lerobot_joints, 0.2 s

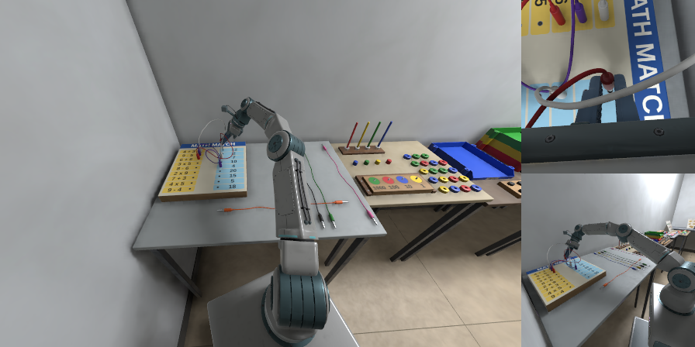R joints 27 63 45 42 1 73 -77, 785 -9 100, 22 62 -75, 94 -33 0, 13. Torso joints 370. Base. Head -23 43. Camera 0 117 587, 67 -29 -68, -39 -92 0
{"j1.pos": 26.7, "j2.pos": 62.8, "j3.pos": 44.7, "j4.pos": 42.2, "j5.pos": 1.1, "j6.pos": 72.7, "j7.pos": -77.2, "grip.pos": 11, "t1.pos": 370.3, "forward.pos": 0.0, "left.pos": 0.0, "turn_left.pos": 0.0, "pan.pos": -23.2, "tilt.pos": 42.9}

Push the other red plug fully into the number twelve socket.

{"j1.pos": 26.9, "j2.pos": 63.1, "j3.pos": 44.8, "j4.pos": 42.3, "j5.pos": 1.2, "j6.pos": 72.6, "j7.pos": -77.4, "grip.pos": 0, "t1.pos": 370.2, "forward.pos": 0.0, "left.pos": 0.0, "turn_left.pos": 0.0, "pan.pos": -23.2, "tilt.pos": 42.9}
